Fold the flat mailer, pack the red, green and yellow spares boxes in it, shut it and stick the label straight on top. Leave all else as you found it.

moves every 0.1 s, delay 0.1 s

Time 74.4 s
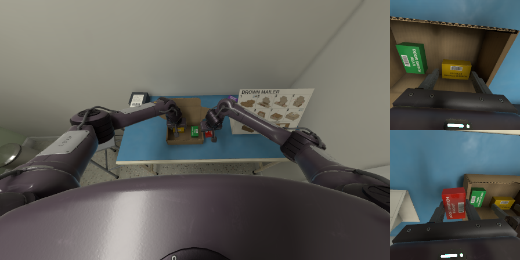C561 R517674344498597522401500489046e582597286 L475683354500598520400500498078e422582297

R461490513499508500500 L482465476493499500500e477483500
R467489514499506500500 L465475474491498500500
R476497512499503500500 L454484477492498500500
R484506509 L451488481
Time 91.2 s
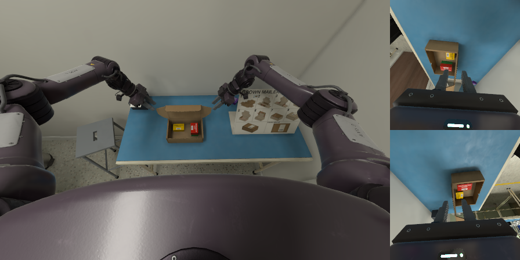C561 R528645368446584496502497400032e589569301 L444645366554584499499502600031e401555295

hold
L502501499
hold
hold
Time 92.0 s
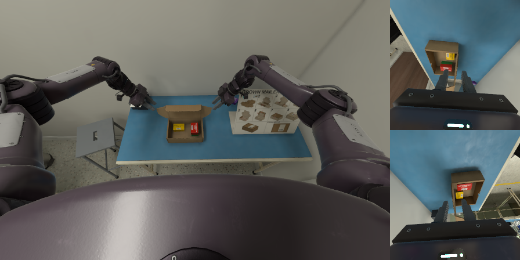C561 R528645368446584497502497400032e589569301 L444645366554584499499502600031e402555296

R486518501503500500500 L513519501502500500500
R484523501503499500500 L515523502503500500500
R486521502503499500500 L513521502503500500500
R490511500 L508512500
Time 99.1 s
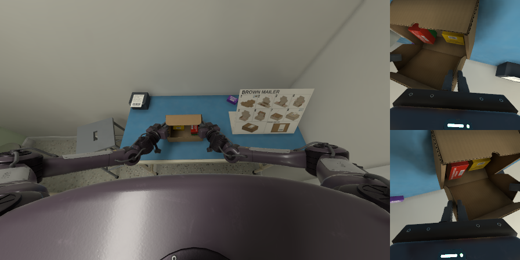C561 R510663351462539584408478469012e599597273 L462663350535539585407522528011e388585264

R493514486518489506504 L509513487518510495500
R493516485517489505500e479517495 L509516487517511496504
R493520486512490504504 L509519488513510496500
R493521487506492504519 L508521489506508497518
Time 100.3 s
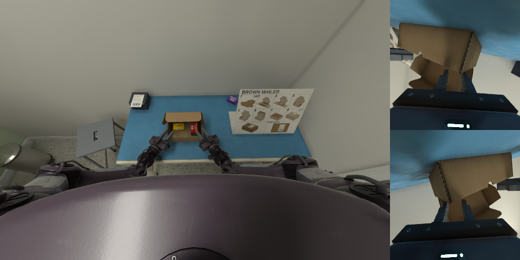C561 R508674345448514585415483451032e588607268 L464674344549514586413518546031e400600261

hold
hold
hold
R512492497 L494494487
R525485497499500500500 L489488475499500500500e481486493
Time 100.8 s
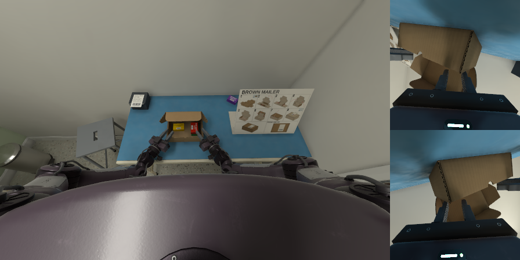C561 R509674344448514584415482451032e590606268 L464674343549514586413518546031e398599260

R533481505495500500500 L491485468493501500500e473476494
R534479515491500500500 L497484469487502500494
R534479525488500500500 L502485470484502500500
R530481531486500501494 L506484471484503500500
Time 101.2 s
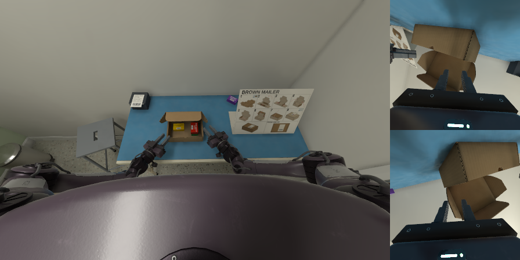C561 R523666349449522583415478453032e606593270 L460668330550526583414524544031e385587257

R522483536485500501500e520466514 L510482474483503500500
R513484538484499501500 L514481478483503500494
R497487535483498501500 L520480486483503499500
R482490530483499500500 L523480495483502499494
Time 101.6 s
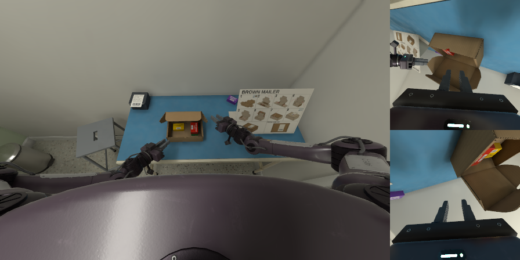C561 R531658365448539575415466459029e611581277 L465660320553546572415535540020e377574254

R469492519483499500494 L524483504483502500500
R462494509483498500500e481493526 L523486511483503500495
R461495500483497500494e479494525 L522488515483503500500
R461494495483497501500e479495523 L520488517483503500497
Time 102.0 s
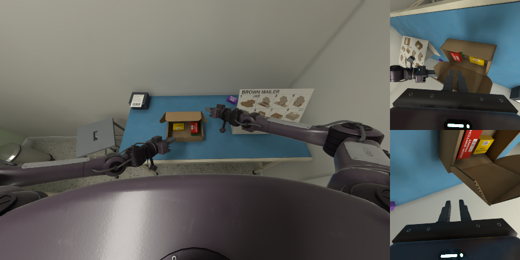C561 R517656373445557562417456467014e604579287 L476653323555562556417545533008e378569260

R463494491483497501495e478496522 L520486514483503500500e512493531
R465493490484496501500e476495521 L518485510484502500500
R466491488484495501497 L511490505490501501500
R467490488484495501500
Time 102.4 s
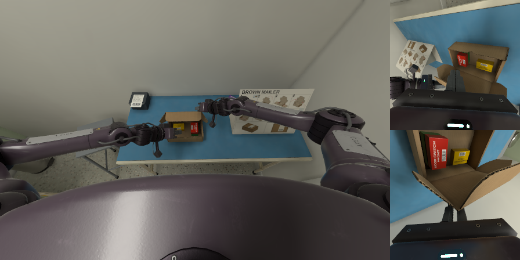C561 R500653369441569543419447475001e594576295 L484647328557573539418552524000e382567270

R468487491484495500500
R472485493485494500500
R484489496490496500500
hold
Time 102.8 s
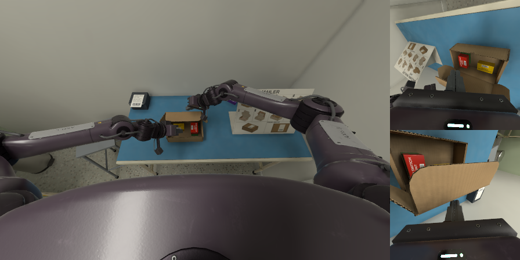C561 R488648366438576522421441481000e584573302 L484647328556574537417551523000e382567270

hold
L502499498500500500500
hold
L500499499
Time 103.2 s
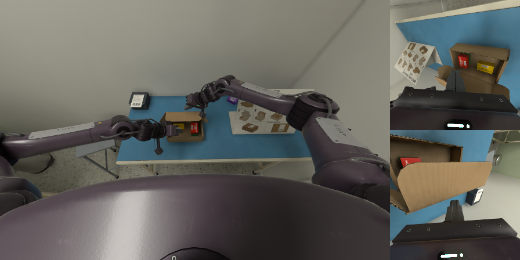C561 R487648366438576520421441482000e583573302 L484647328556574537418552523000e382567270

hold
hold
hold
hold
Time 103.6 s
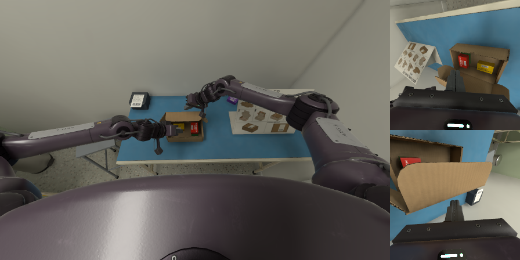C561 R488648366438576520421441482000e584573302 L484647328557574537418552523000e382567270

R501504493501500501500
R500508488501499501500 L500499499
R501509484
R502507482 L501500500
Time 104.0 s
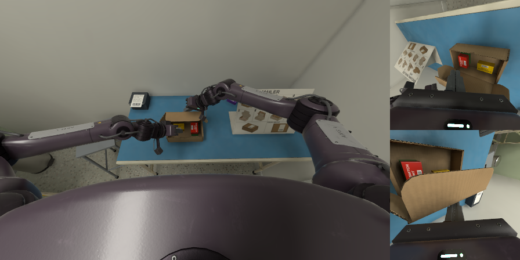C561 R487650362438575521422441481000e586575300 L484647328557574537418552523000e382567270

R502508482 L501505502
R502510483e503502498 L502509505
R502514482 L501511505
R501519480 L500514503
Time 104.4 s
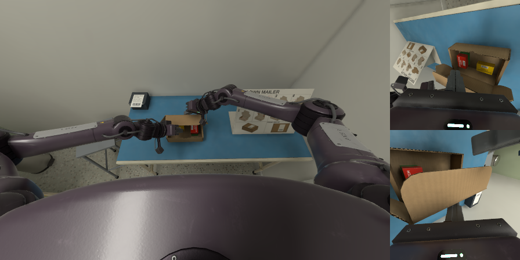C561 R487650358436574523423440480000e589576299 L484650331557574537418552523000e383568272

R502524477 L500524498
R502528475 L500532495
R502532474 L499533499
R502535473 L500527505
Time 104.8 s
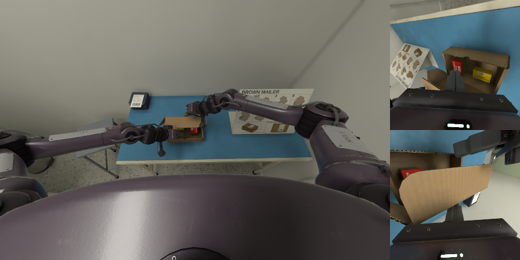C561 R487651357435571526424438480000e591578297 L484663331556574537417551523000e386575273

R502537473 L499521509
R499500500500500500500 L499497499
hold
hold
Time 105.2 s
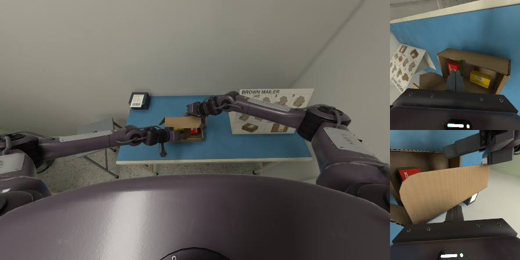C561 R487650357434569528425437480000e592579295 L484665331557574537418552523000e387576272

hold
hold
hold
R501501498
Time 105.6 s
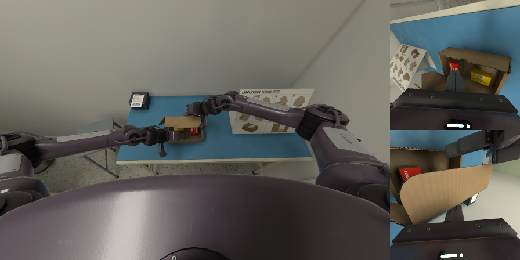C561 R487650356434570527425438479000e592578296 L484665331557574537418552523000e387576273

R502499500 L499499498
R506491508 L491495492502501502500
R510482517502499498500 L482489486504502504506
R513476519507497495500e501480509 L478484485508504506500
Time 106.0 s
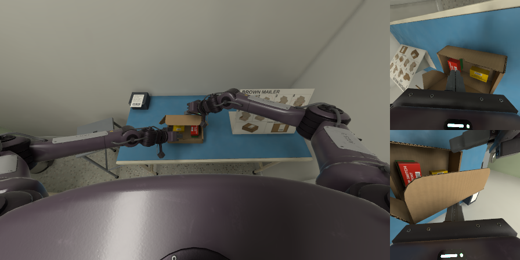C561 R489647360435571527424439478000e592576297 L480663328555574539416548526000e384573269

R516477515511495491509 L477482489511505509513
R519477512513495490500 L478480492512505510500
R522479511513495490516 L479479494512505510518
R526481508513494490500 L480479497512505511500
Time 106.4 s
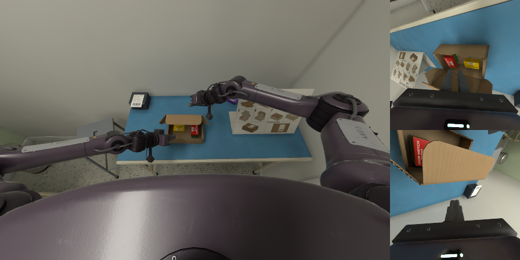C561 R497637367443574536419455463013e596568298 L470654325548574548413531539022e377566260

R529485504513494490511 L479479500512506511509
R529494496514495490500 L477482505512506510500
R528504488514495490508 L477486511512505510500
R524513482513495490500 L479493517512505510500
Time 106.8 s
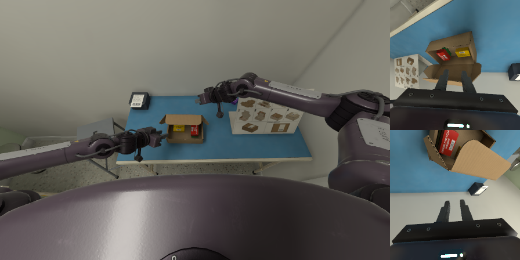C561 R509634366451574547417477449032e605564293 L460647327540571557414508550031e373560253

R520517480513496490500e514501487 L480500522512506511500
R516519478514496490500 L482506525512506511500e503503509
R514520476514495490500 L485508526512505510500
R513520474514495490500 L490511525510504508500
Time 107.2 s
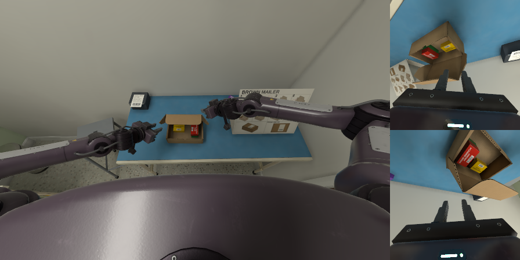C561 R517643356458570558420502441032e611565286 L452649338535566566419485557031e374561255

R513519474514496490500 L494513521507503506500
R512520476511497492500 L497508512504502503500
R509520481508498494500
R505512489505499497500
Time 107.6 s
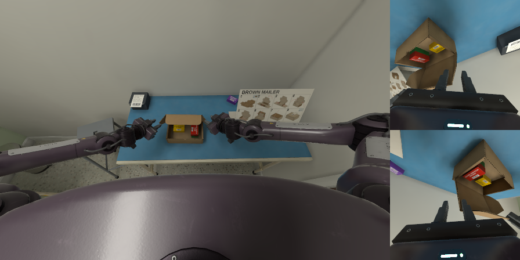C561 R521652347464565567424522439032e614570282 L450652345534563570422477559031e376564258

L501499499
R500499499
R500500499500500500500
hold
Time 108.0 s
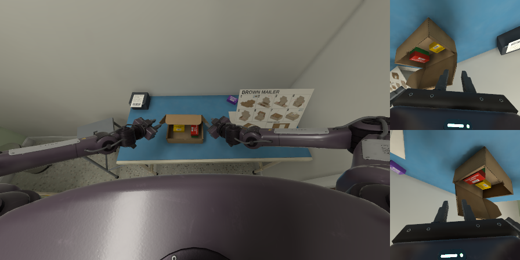C561 R522653346464564568424523439032e614570281 L450652345534563570422477559031e376564259

R500499499
hold
L501499499
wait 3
R497507505501498499500 L504507507501504501500
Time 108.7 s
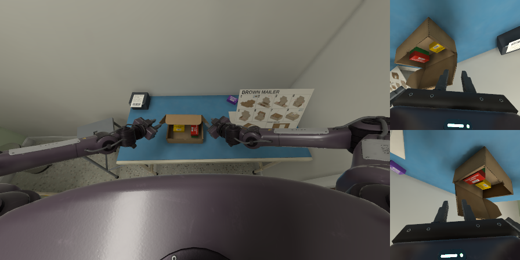C561 R522653346464564568424523439032e613570281 L450652345534563570422477558031e376564259

R494514510502497498500e487506512 L508515516502507502500
R493518513503497498500e485508513 L509519520503509503500
R493516513 L508517519502508503500
R496509506501499499500 L505509510501505501500
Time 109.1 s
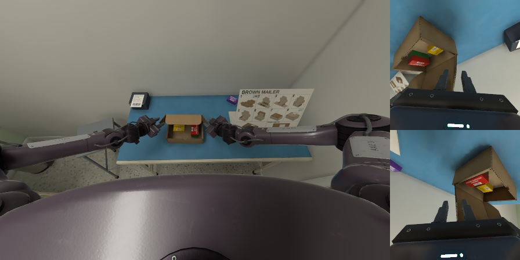C561 R519660351463563569428527437032e608574286 L453660352540563567431473567031e381569266

R499502500 L502501502
R501499497
R501499497500500500494 L500498497501500501494
hold
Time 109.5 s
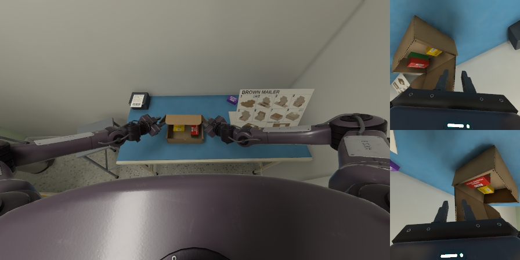C561 R518660352463562569428528436032e607574286 L454660353541562567432472567031e381569267

hold
hold
R500499500501500500494 L501499500500500500494
L501499499
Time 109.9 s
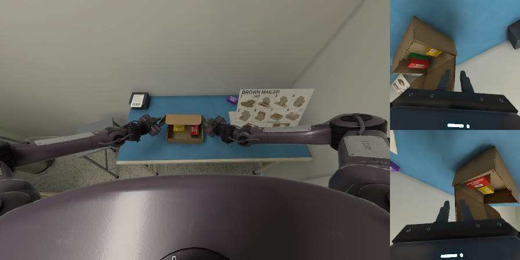C561 R518660352463562569428528437020e607574286 L454660353540562567432471567019e381569267

R501499498500500500494 L500499499500500500494
hold
R501499499500500500495 L500499499500500500496
hold
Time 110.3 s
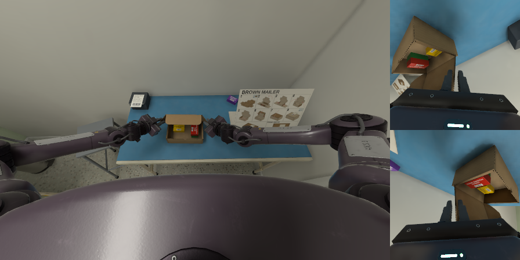C561 R518660352463562569428528436008e607574286 L454660353540562567432472568008e381569267

R500500499500500500497 L501499499500500500497
hold
R500499499499500501497 L501499500499499500497
R499497502494504502500 L502496502494495499500
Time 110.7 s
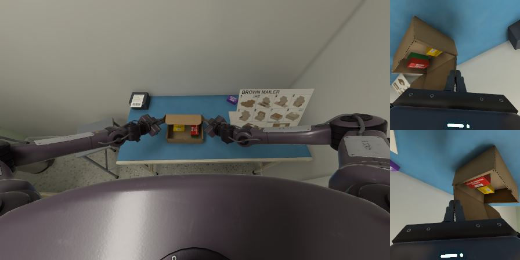C561 R518660352463563569428527436002e607574286 L454660354540563567431473567002e381569267

R498494505488509503500 L503494505488491498500
R497494506487512503504 L504494506487488497504e506495514
R497495506488513503500 L504495506488487497500
R497495504490514503500 L505495503490486498500
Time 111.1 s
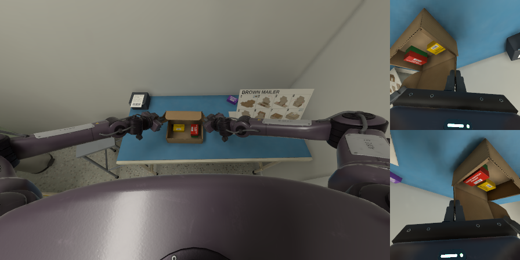C561 R517658355470573562417512446002e605574288 L455658356533572561420488558002e383568271

R496496502492515503500 L506496501492484498500
R495498499496517503500e486509508 L506498498496483497500
R495499497499518503500 L506499497499483497500
R494499497500517502500 L506499497500482497500
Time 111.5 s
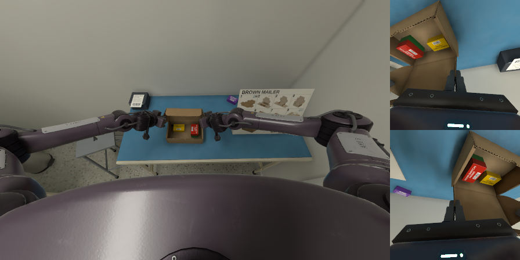C561 R515657355483576563405505469002e600578290 L457657356520576562407495536002e385570273

R493499498500517503500 L507499498500482497500
R492500498500516507500 L509500497499484494500e509508507
R491500498500514510500 L511500497500487490500
R490501496504508513500 L512501495503492487500
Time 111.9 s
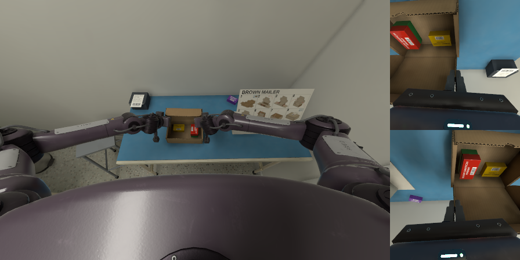C561 R512658355494575566400498493003e594585290 L460658356509575566401502511002e389574276

R489503493508502515500 L512503493506498485500
R490504490511496515504 L511504490510504485504
R492506489514492513504 L510505488513509486504
R493507489515489512504 L509506487514511488504
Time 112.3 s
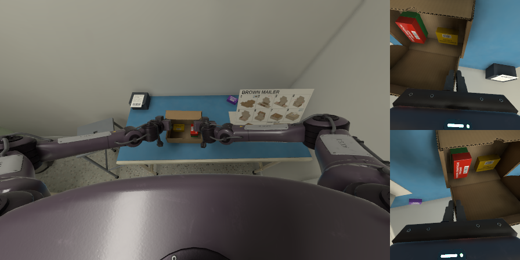C561 R510660352485562577401485493007e595581293 L461660353519562576402515512006e387577271

R493508488515487511504 L509507488515512489504
R493508488515487510504e493518493 L509508488516513490504
R494509488516488508504e495530482 L509508488516513491504
R494510487516488507504e494533477 L509510487516512493504
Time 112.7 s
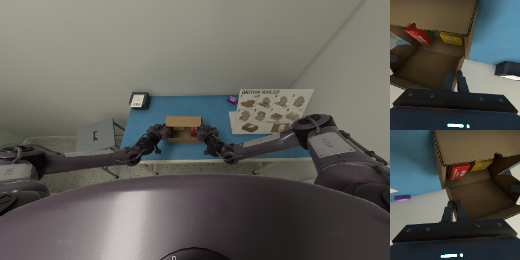C561 R510664348470540586405480476011e591588290 L462664349534541585406520528011e388584267

R494511487516488506500e493531476 L509511487516512493504
R494514487514488505504e492527478 L509514487514513494500
R493517487510488505500 L509517488510513495504
R493521488504489504504 L509521488503511495500
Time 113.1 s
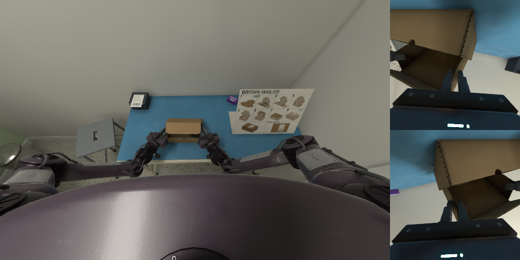C561 R510670345459519589409483462014e586600281 L461670346545519587411517542014e396594265

R494523488499490503504 L509523489499509496504e514512502
R496515491498493503504 L508515491498508497504
R497506494498495502500
hold
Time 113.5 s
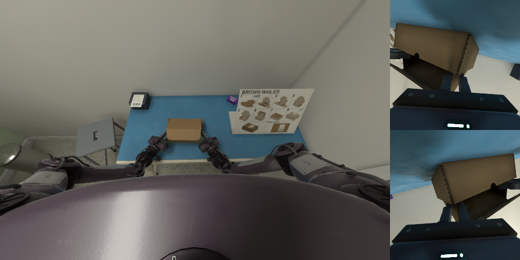C561 R509676343453517587412481456015e583603278 L463676344550517585414519547015e400598265

hold
R498496497491497501500 L504496498491504500500
R498489499484497501500 L504489499484503500500
R499485500482497502500 L504485501482503499500
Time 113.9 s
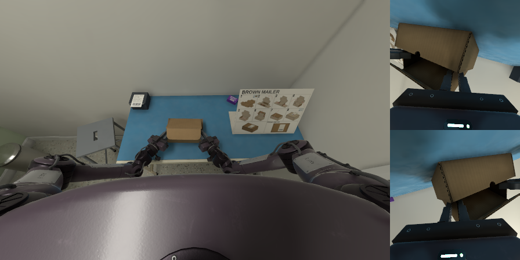C561 R509674343453527584412476459015e590598282 L463674344550527582414524544015e394591266

R499485502483497502500e526467514 L504484502483503499500
R499485503484497502500e522468513 L504485503484503499500
R499486503486497502525 L504486503486503499525
R499490502491498502500 L504490501491503499500
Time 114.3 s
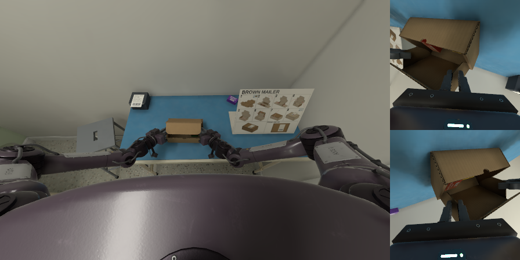C561 R509668345453547574412466466015e599585286 L463668346550547573414534537015e386579268

hold
hold
hold
L501499499
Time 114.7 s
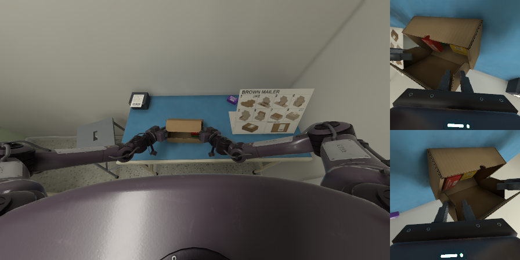C561 R508667345451549573413464466040e600584287 L464667346551549570414536537037e385577268

hold
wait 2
R500499499
hold
hold
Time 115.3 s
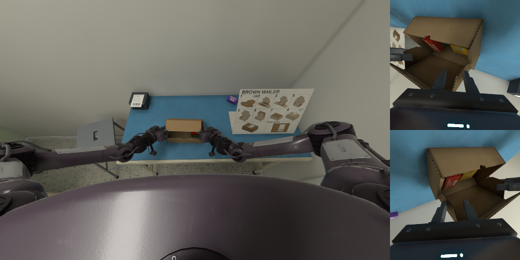C561 R508667345451548572414463466040e600584286 L464667346552549570415536538040e385577268

hold
R506499489500499500497 L494498490500500500497
R512498480 L487497480500500500496
R516497476501500500496 L484497476e491491489
R516497475 L485497476
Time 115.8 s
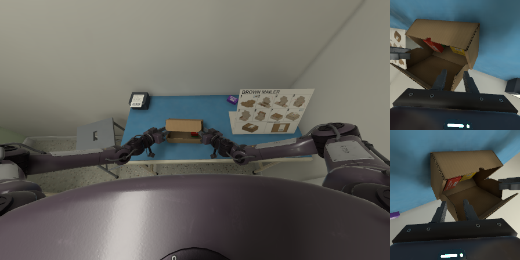C561 R512666339450548572414463465040e605583283 L460666340552549570415536538036e382575263

R515497476 L485497478
R515496479e515499484 L487498479
R514488493499500500500e516492487 L499498484
R512478508498501500500 L514498489498501500494
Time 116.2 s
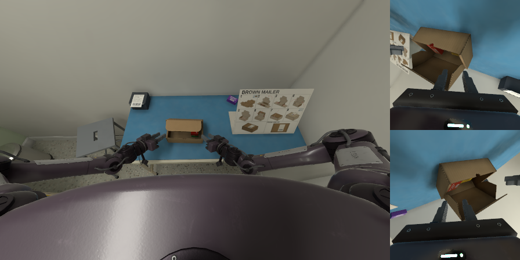C561 R518665330450549572414464465036e611581277 L454665332552549570415536538036e378572259

R507470523496502501500 L528495494492502499500
R502467531493502502494 L535489496488503500500
R495464534490502502500 L535481495486503500500
R488465532489501502500e500475515 L530476494485504500494e500485512
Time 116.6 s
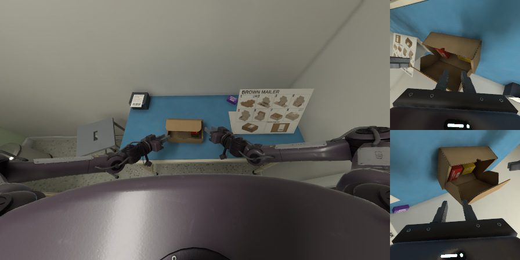C561 R520652341451553569414459470036e616570278 L466662329555557562416541536030e379570262

R479469530488500502494e490480523 L526474497485505500500
R470477527486499502500e481487529 L524474500485505500494
R463493522484497502494e471496533 L525477503485504500500
R459508518484495503500e463503534 L524481504486504501494
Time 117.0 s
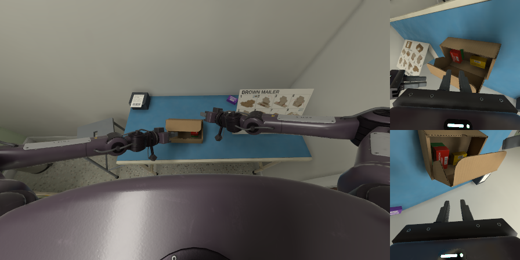C561 R509640355449564558415451479020e608565290 L478651328558569544419549531018e380564269

R462516515484494503494e460506531 L515489503491503501500
R467517513484493502500e459506527 L505496500497501500496
R471513511484492502495e460503523
R476507511486492502500 L500499497500500500497
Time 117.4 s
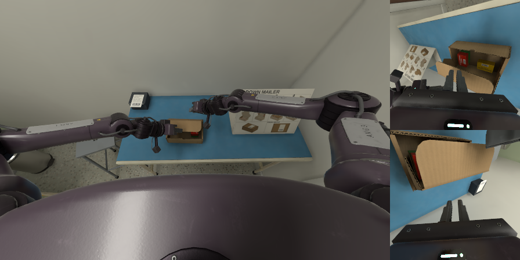C561 R493647361442573535419443484008e591567301 L483647329559573534419552528006e382563272

R487503507491495501497
hold
hold
R502498499 L502499499
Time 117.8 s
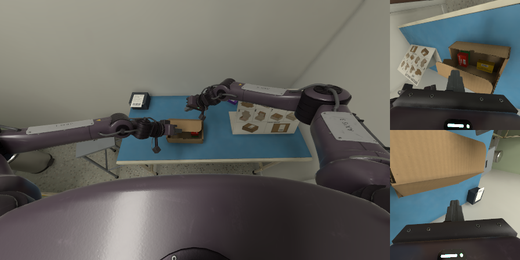C561 R489649364439576523421440486000e586567304 L483648329559573534419552528000e383563272

hold
hold
hold
L500500500
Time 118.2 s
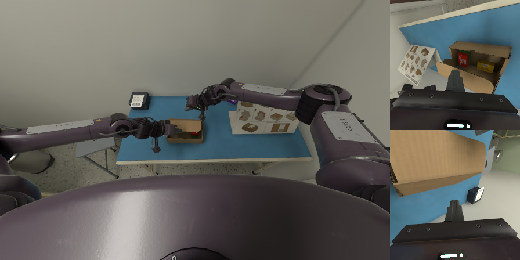C561 R488648364439575523421440485000e586567304 L483647329559573534419552528000e382563272

hold
R501499499
hold
hold
R501509478 L501503496500501500500
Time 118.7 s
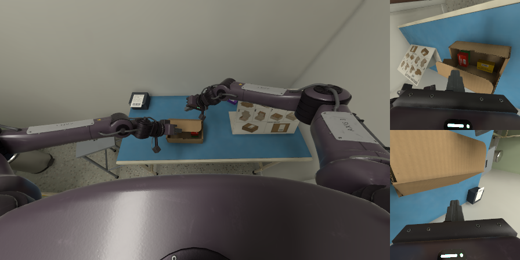C561 R488648364439575524421440485000e586567304 L483648329559573534419552528000e382563273

R501518460 L501508494
R501517465 L501510496
R500510481 L501512499
R500510488500500499500e499503499 L501523499
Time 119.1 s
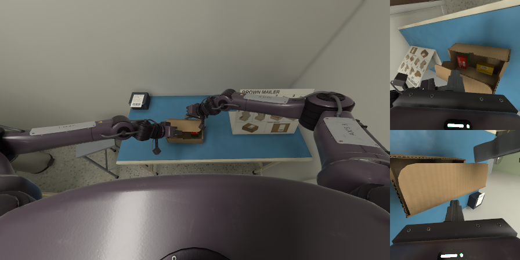C561 R488654353439575524421440485000e590571300 L483651328559573534419552528000e383565273

R500512488e498503500 L500534497
R500510489500500500500e499504499 L500533500
R501509491 L500527504
R501506493 L500520508
